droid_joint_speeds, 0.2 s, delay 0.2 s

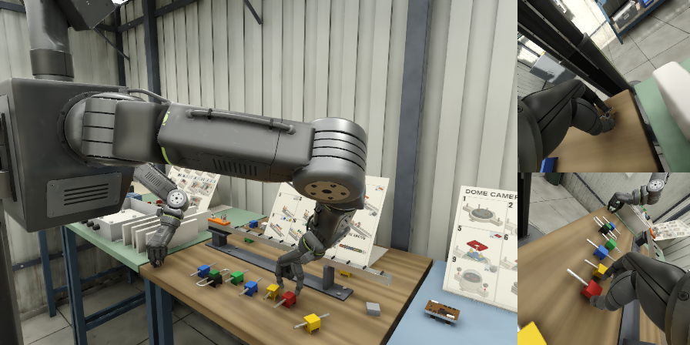R joints 81 62 -119 92 -48 41 90, 433 -267 46, 0 0 -100, 0 100 0, 20, tips 13 17 105, 13 62 105, 6 36 62, -8 34 55, -18 33 50. L joints 75 41 -118 99 110 -66 -115, 327 165 14, 0 0 -100, 96 29 0, 7, tips 12 -24 104, 13 -51 106, 6 -36 62, -8 -34 55, -18 -33 50. Torso joints 832. Base. Camera -132 -663 454, 74 65 -17, 66 -75 -1

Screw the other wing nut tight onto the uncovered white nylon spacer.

[0.00, 0.00, 0.00, 0.00, 0.00, 0.00, 0.00, 0.75, 0.000, 0.000, 0.000, 0.000, 0.000, 0.000, 0.000, 0.000, 0.000, 0.000, 0.000, 0.000, 0.000, 0.000, 0.000, 0.00, 0.00, 0.00, 0.00, 0.00, 0.00, 0.00, 1.00, 0.005, -0.005, -0.004, 0.002, 0.011, -0.008, 0.000, 0.000, -0.006, 0.000, 0.000, 0.000, -0.001, 0.000, -0.005, 0.000, 0.000, 0.000, 0.00]
